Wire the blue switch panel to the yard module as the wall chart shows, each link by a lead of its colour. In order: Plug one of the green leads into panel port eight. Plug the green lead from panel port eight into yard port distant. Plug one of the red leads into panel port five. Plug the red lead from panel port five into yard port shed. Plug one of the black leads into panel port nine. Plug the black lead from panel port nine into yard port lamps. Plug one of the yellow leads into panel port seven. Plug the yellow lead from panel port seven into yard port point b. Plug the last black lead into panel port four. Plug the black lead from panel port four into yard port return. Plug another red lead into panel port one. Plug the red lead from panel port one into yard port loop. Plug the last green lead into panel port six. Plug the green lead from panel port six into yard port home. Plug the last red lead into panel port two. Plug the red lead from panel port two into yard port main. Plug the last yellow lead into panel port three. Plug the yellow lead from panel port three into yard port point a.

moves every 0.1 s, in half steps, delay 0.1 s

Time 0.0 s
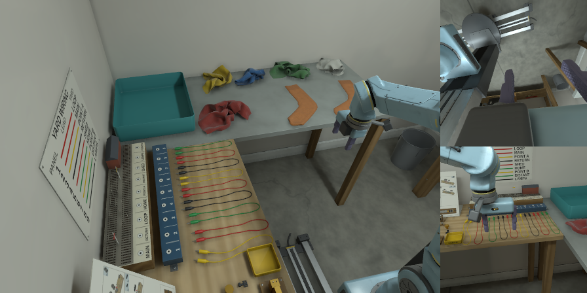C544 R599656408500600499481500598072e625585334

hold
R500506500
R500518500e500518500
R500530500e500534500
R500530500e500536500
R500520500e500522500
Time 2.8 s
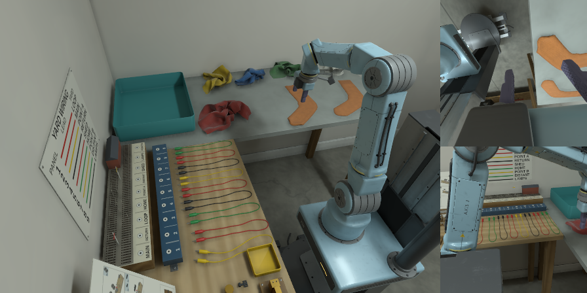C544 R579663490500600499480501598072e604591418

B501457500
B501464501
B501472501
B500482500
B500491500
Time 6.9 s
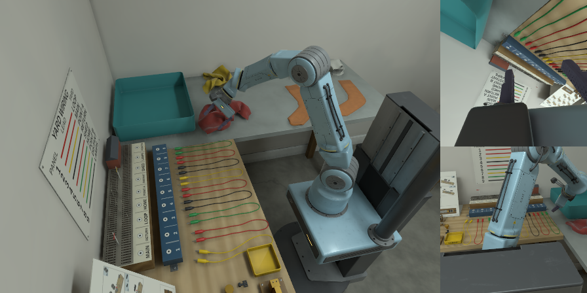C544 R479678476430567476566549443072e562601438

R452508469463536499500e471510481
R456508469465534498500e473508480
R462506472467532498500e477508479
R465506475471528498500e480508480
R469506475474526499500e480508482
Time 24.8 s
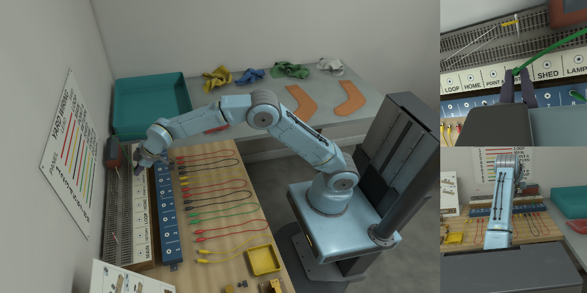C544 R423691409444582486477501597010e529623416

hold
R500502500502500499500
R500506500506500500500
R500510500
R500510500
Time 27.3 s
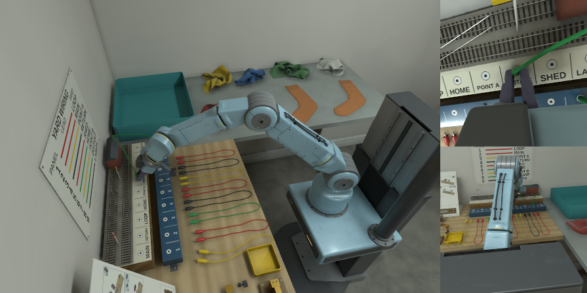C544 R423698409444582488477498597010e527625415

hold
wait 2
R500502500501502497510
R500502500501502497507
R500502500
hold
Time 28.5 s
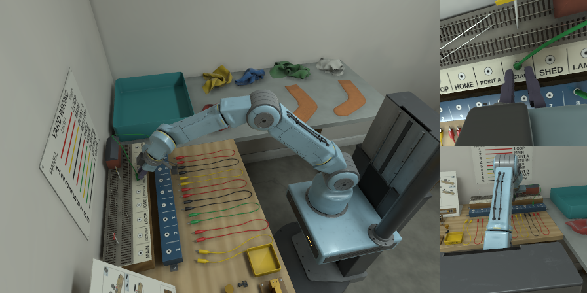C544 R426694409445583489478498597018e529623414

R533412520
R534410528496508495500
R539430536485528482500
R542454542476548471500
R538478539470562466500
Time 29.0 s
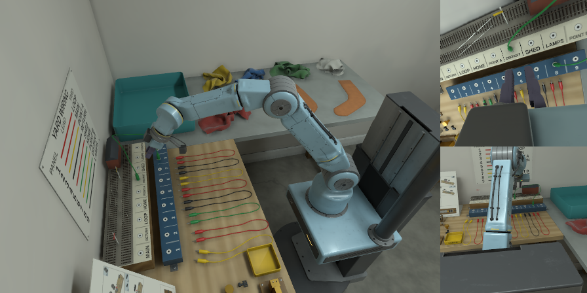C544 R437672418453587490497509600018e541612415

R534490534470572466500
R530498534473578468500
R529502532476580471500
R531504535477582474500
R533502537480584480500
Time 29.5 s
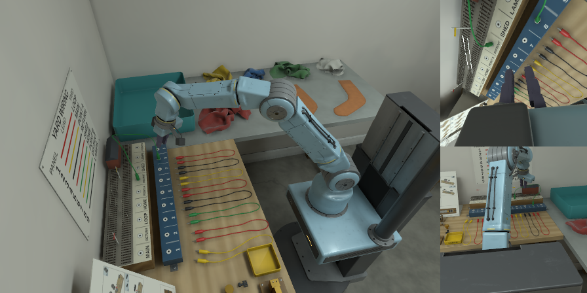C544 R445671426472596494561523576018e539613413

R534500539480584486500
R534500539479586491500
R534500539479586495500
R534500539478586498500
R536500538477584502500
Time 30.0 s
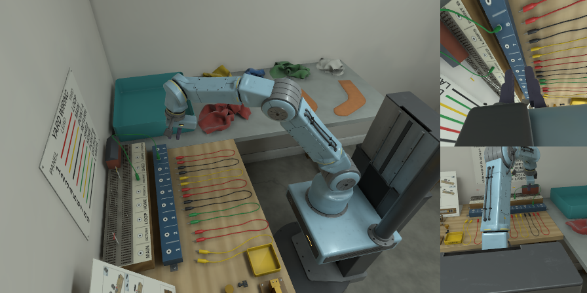C544 R455671437477597494597523494018e542611410

R536502538474584505500
R535508536470582511500
R532516533468578516500
R526526529465572522500
R519534523462566523500
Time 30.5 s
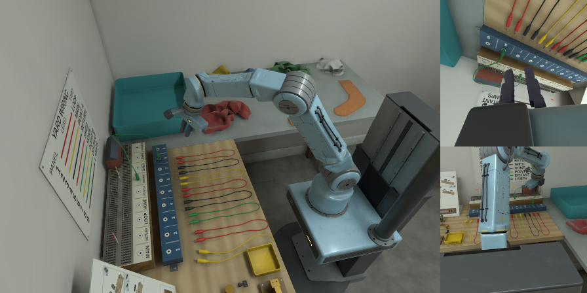C544 R463673446462592490567520429018e549606410

R512542515462558523500
R507544508464548524500
R503544503469532527500
R500542500478516527500
R497546499483510528500
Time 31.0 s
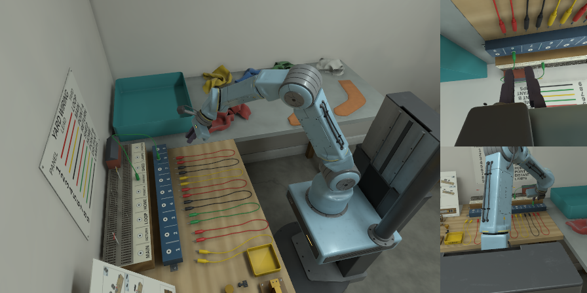C544 R465686449435574484526502404018e553603416

R497556497487506528500
R497564499491502527500
R496560500495500521500e453532511
R496546501e460528500
R497528499500500504500
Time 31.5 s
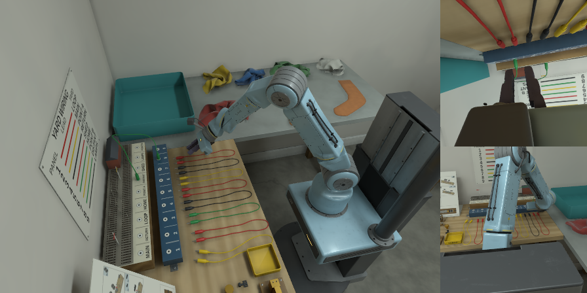C544 R464701448421559481523500403018e543610421

R500512500
hold
hold
hold
R484512497500498500500
R468526495498498501500
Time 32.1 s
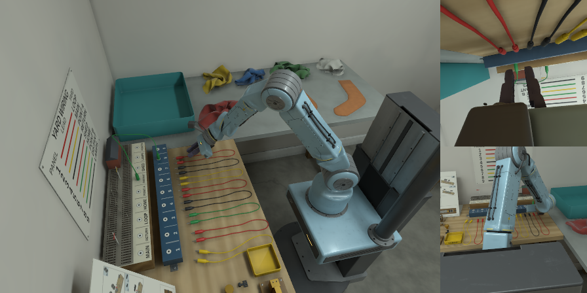C544 R464702448421558481523499403018e542611421

R461540493498498501500
R463542493499498503500
R472536494
R483522496
R493508498
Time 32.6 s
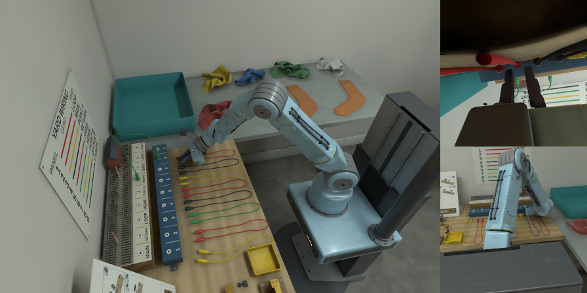C544 R455712447421557479525498403018e532620422

R497504499500500500483
hold
hold
hold
hold
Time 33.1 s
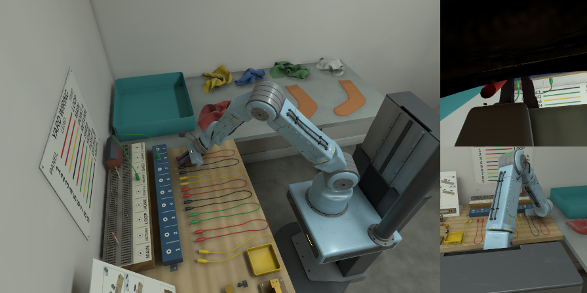C544 R455713446420557479525498403011e531620422

hold
R500498500
R502486495
R503472486501498497500
R502462478505498485500
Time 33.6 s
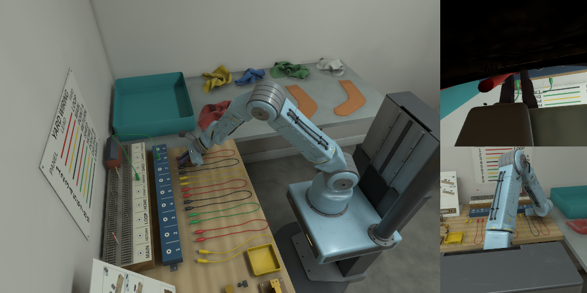C544 R455711446421557479525499403010e534618421

R500458472506500472500
R500462472513498467500
R499470475522492468500e518484451
R495478476527486469500e498504428
R494482472535476469500e490514423
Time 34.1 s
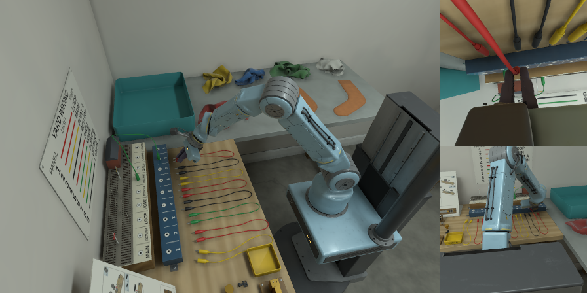C544 R455702439439578484530504405010e539613409

R492486469542462469500e487518432
R494488466544450468500e484524446
R492492467542442469500
R491496465539432472500
R492496462536426476500
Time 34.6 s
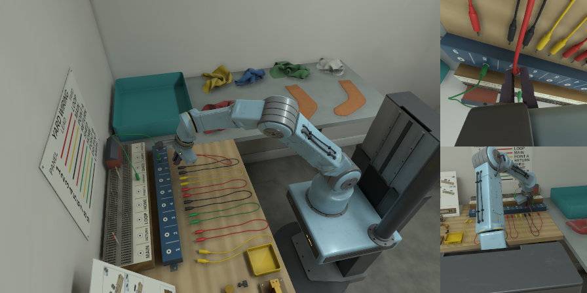C544 R453698430467594498571523433010e535618396

R491496459532422484500
R490496457531416491500
R491496459528418496500
R492496456532418499500
R493496458536422504500
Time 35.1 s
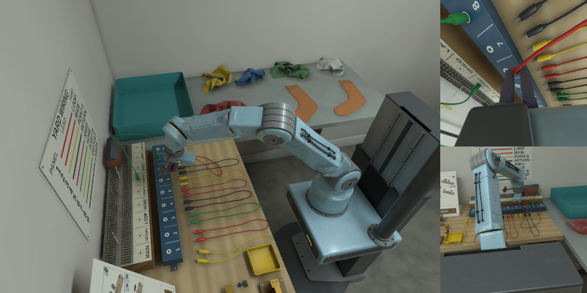C544 R451697419475597506597524508010e536618393

R493496460540424509500
R494496462545428511500
R493496460548436509500
R490498450550444509500
R486500447545456506500
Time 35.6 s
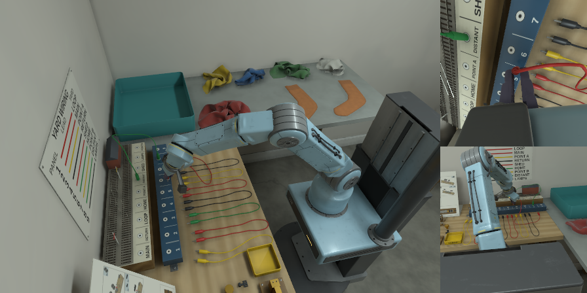C544 R449696408459588523566511574010e543616383

R484506457527476505500
R481512473510492503500
hold
R497502497
hold
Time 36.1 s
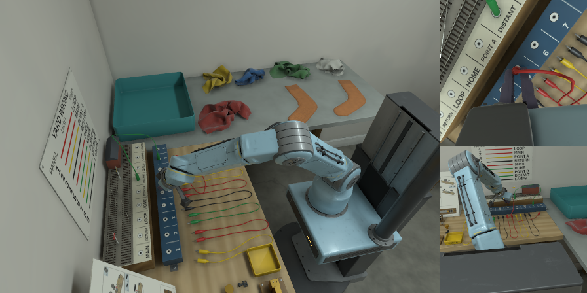C544 R445698400452582530553499585010e542620375

hold
hold
R500504500
R500508500
R500510500
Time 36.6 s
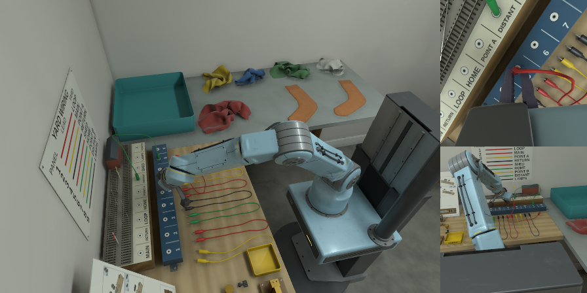C544 R445698400452582530553500585010e542620375

R500510500
R500510500
R500510500
R500510500
R500510500
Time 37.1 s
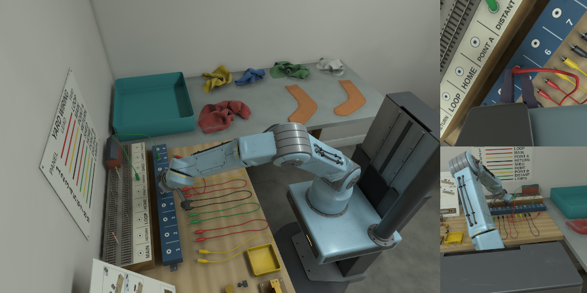C544 R445701400452582530553500585010e541621375

R500510500
R500512500
R498512501
R498514501
R498514501
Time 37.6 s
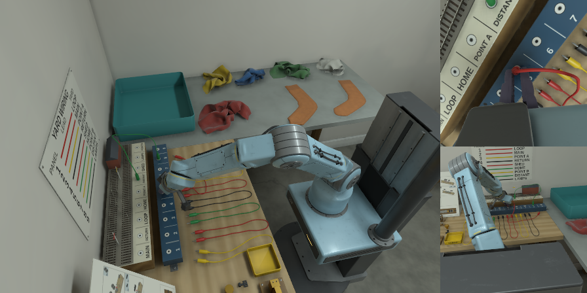C544 R445703400452582530553500585010e540622374

R499518503
R499520503499500498500
R499522503
R498522501
R498524501
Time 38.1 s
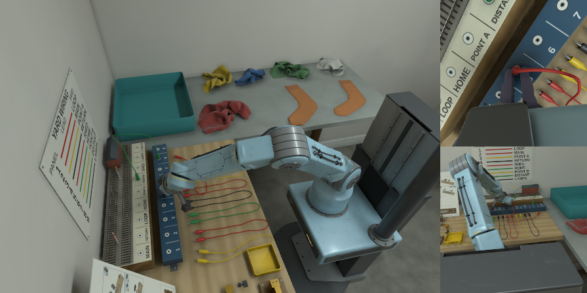C544 R445705400451582530553500585010e540623374

R499528503
R498502501500500500500
R498502501499500496500
hold
hold
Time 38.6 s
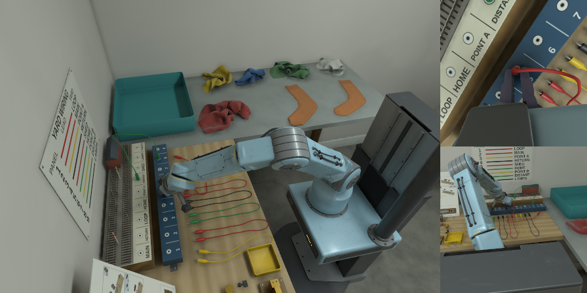C544 R445705400452582530553500585010e540623374

hold
hold
R498502501500500500510
R501502502499500498507
hold
hold
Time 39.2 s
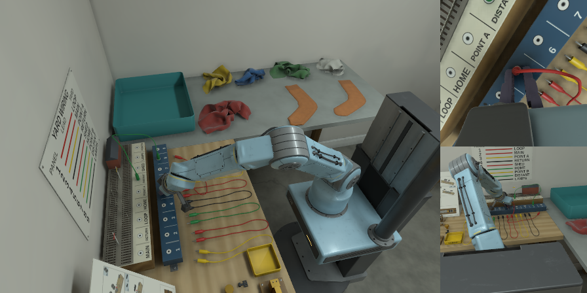C544 R445705400452583530553500585018e540623374

hold
R504494499
R508486493
R515464490
R522442491
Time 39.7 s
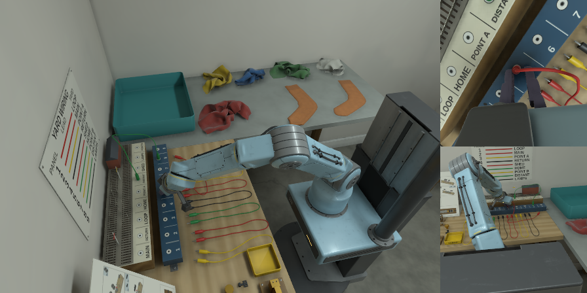C544 R446704399453583530553500585018e541622374

R527420505
R527408520
R524414540489514498500
R519434557471532496500
R514462561457550495500
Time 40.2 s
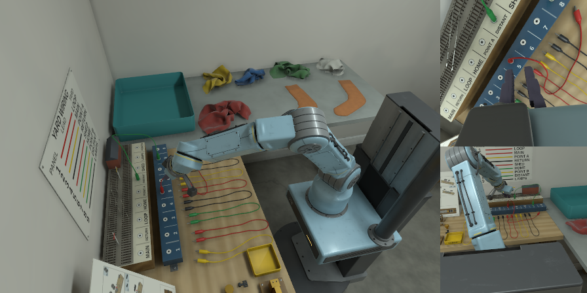C544 R453683403454584529556502583018e551611380

R512480555453564494500
R510494550455572494500
R510498550459576492500
R511500551461580493500
R511502551467582498500
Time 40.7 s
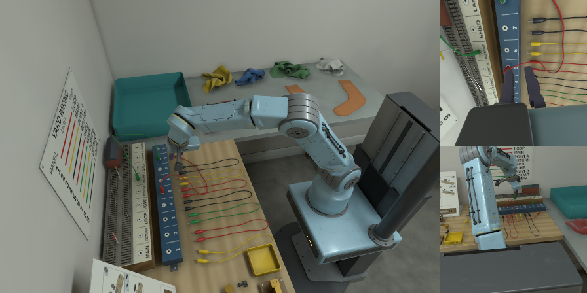C544 R456677419474596513595523522018e546611391

R512500553474582504500
R513500557477586507500
R513500557478586510500
R514500554477586513500
R515500552477582519500
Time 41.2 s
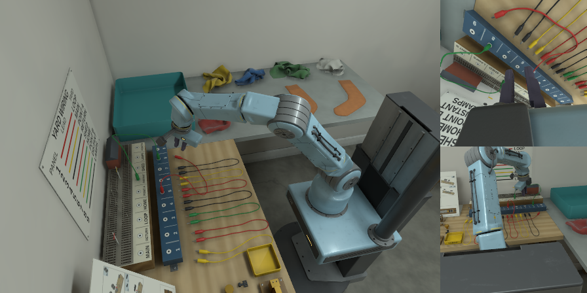C544 R459677432478597508583524450018e543613393

R515500552479580525500
R514502548478576532500
R513506546476572539500e517490489
R512512543477562541500e518488495
R510520537477552541500e520480514
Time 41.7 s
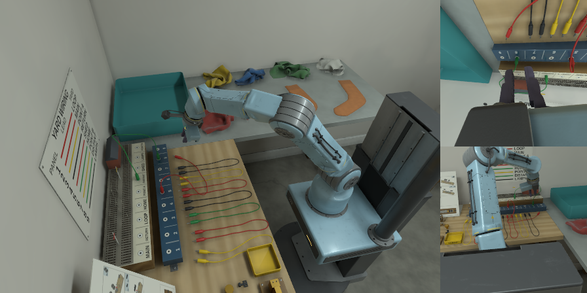C544 R463679447457590510513517402018e546611391

R508524531478540538500e521476528
R505526519486524531500e518480532
R500526506492512524500
R501526504496508523500
R502526506498508522500e495500510
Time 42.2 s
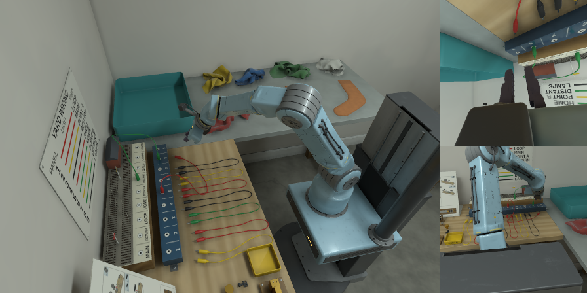C544 R464685452435575512484502401018e550606399

R499534503499506520500e475520484
R495542498501502521500e455542461
R495544498504500522500e445556450
R496540500505500519500e448554458
R496538500502500512500e458544475
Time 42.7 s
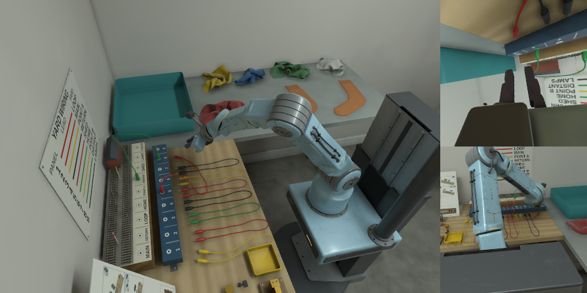C544 R464694453423563515480499402018e542614392

R498532501
R500518500501500502500
hold
hold
hold
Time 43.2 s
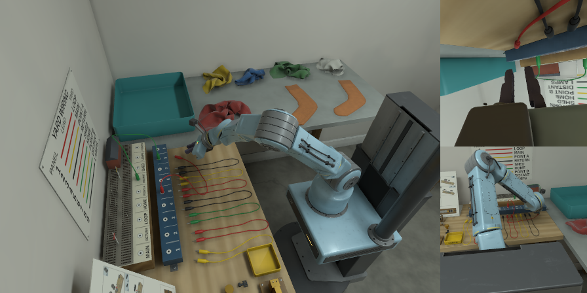C544 R464701453420558516480500402018e535621389

R490510502500500500503
R478520504
R466534506498500501500
R460540507
R464540505
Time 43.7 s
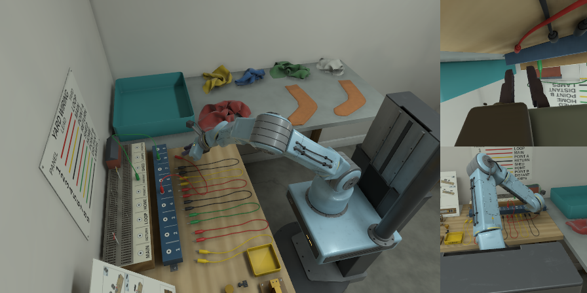C544 R458706454420558516480499402021e528628389

R472534504
R482524505
R489516504
R496508501
R499504498500500500480
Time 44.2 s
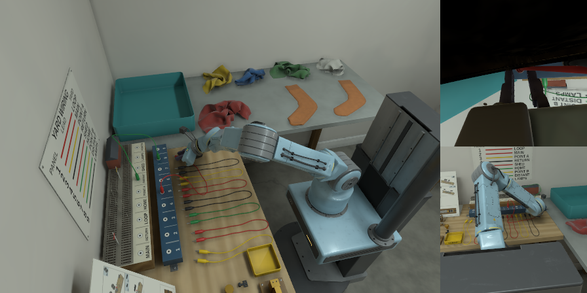C544 R453713455420557516480499402021e523634390

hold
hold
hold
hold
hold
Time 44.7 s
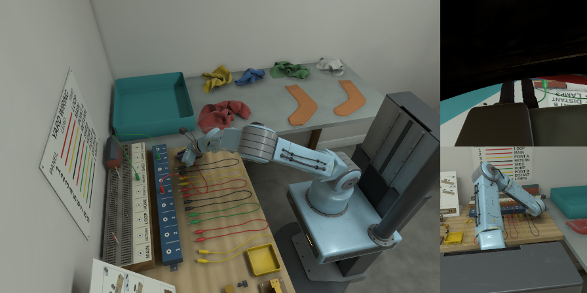C544 R453714455420557516480499402011e523634390

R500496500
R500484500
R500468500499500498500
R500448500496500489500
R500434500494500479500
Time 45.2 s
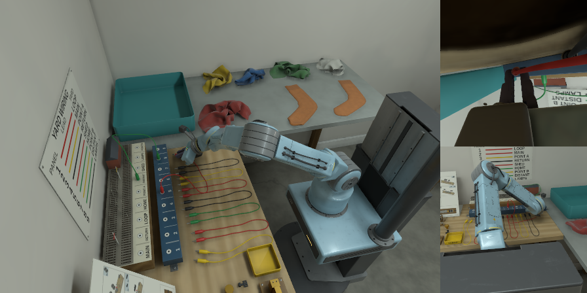C544 R452710455420558516480499402010e525631391

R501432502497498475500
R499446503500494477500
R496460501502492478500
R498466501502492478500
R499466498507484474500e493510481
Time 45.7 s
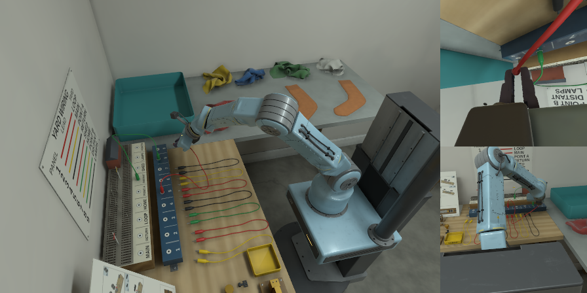C544 R452694455434575512484501401011e537616400

R497458499516468468500e483522477
R497454497523454464500e483518496
R494454496526440462500e488508519
R491456493527428464500e487506533
R484464487526422467500
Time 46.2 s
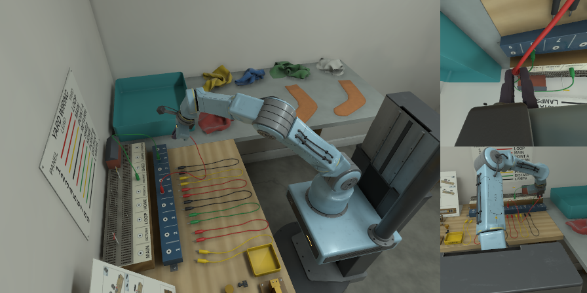C544 R451682454457590505528519406010e534619401

R477468479525418471500
R470476471523416476500
R466484468523414483500
R465492464522412490500
R464494462519410495500
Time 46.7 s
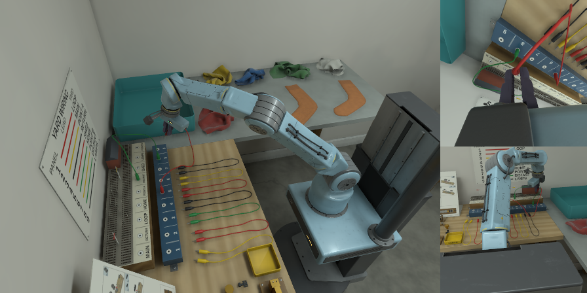C544 R444675447475597501589523460010e528624410

R464496462519410499500
R464498462520410501500
R464498462520410503500
R467498463520412507500
R468498465520412514500
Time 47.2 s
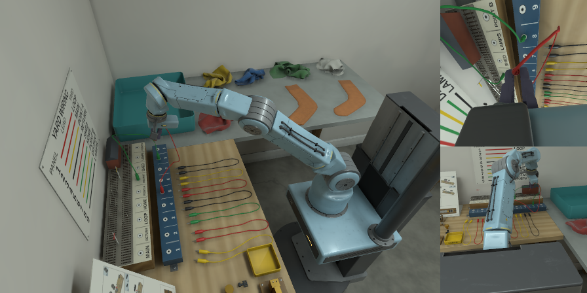C544 R434674437475597498586523545010e525628414

R468498465522414519500
R468498465524414525500
R468504467525418527500
R469512469527420531500
R470528471527424532500
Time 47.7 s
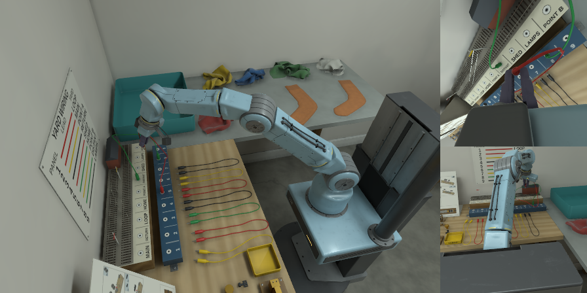C544 R426674429461592493530520593010e526626415

R474554478524438529500
R479576484520454525500
R486570492512476515500
R495546498
R498524501
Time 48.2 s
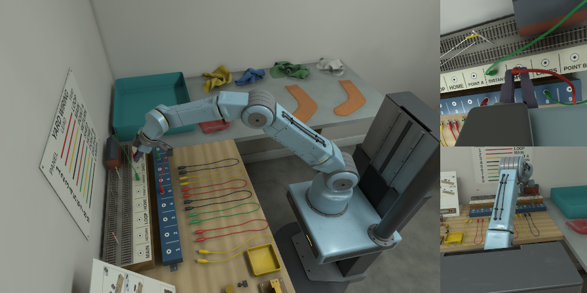C544 R420689423445582486477500597010e526627420

R500510500500500500500
hold
hold
hold
R501502502
R501506502501500502500
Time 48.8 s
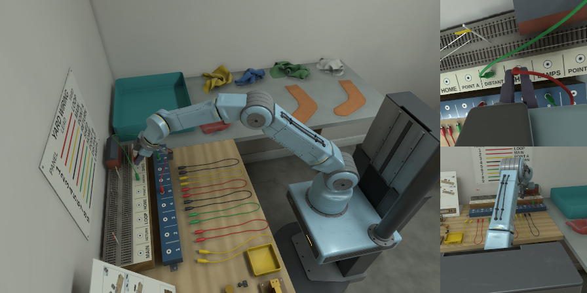C544 R420691423444582487477500597010e526627420

R501510502
R500512500
R500512500
R500510500
R500510500
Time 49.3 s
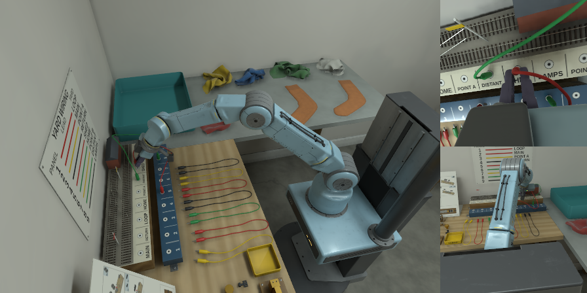C544 R420694423444582487477500597010e525628421

R500510500
R500512500
R500514500
R500516500
R500516500
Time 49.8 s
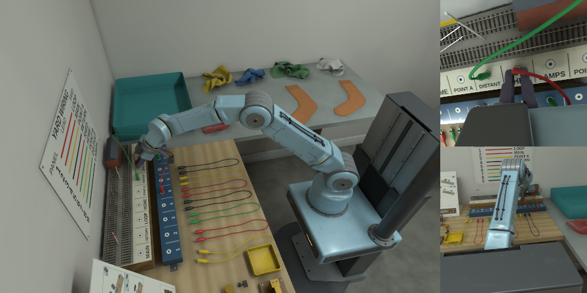C544 R420696423443581487477500597010e525628421

R499520498
R499522498501500497500
R499526498
R500526500
R500528500
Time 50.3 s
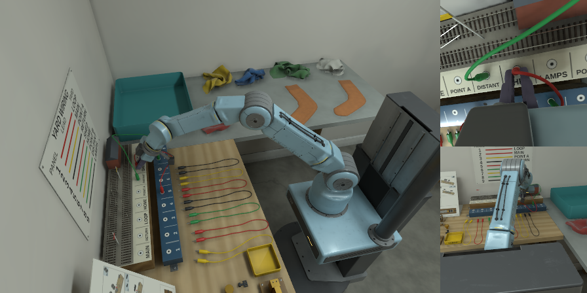C544 R420697423442581487477499597010e525628421

R499530498
R499532498
R498502501499500498500
hold
hold
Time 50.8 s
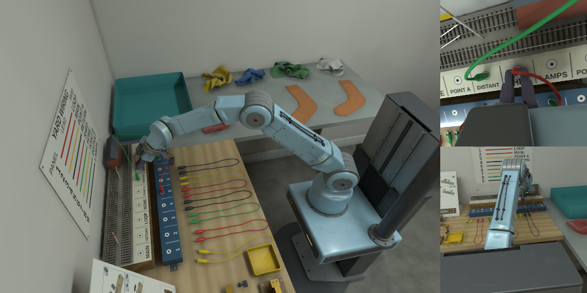C544 R420697423442581487477499597010e525628421

hold
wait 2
R500504500501500497510
R500504500500500496507
hold
hold
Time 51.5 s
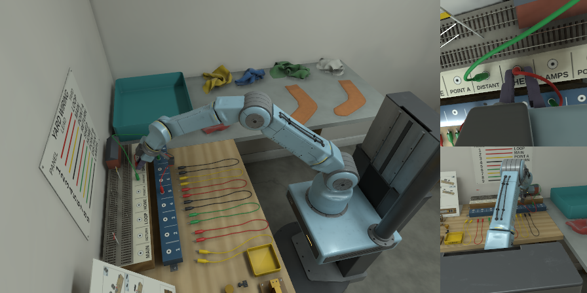C544 R420698423444582487477499597019e524629421

R500498500
R506490500
R515478501
R527454503
R534432506
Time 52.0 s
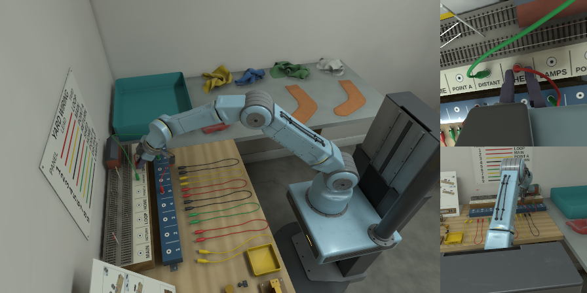C544 R422695423444582487477499597018e528625421

R538412511497502499500
R540406515496508495500
R546426519486528480500
R549454518475552467500
R545478517471568462500
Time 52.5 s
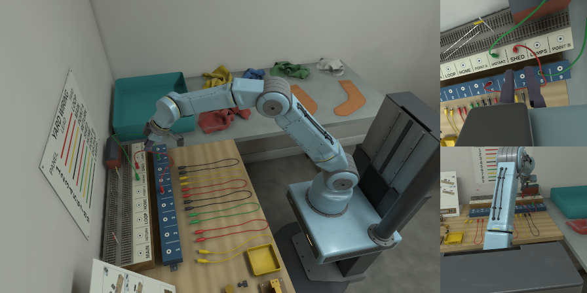C544 R433674427450586489492508599018e538614418

R543490518471576462500
R539498517473580463500
R539502517475582467500
R541502517477584474500
R541500519480588480500
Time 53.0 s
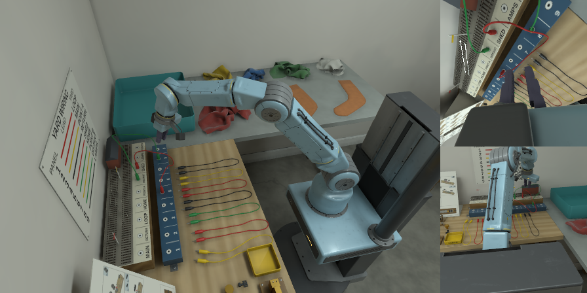C544 R445671432474596493564523573018e536615413

R542500520478590487500
R545500522477590491500
R545500523479590495500
R543504522478590498500
R542512520472586504500
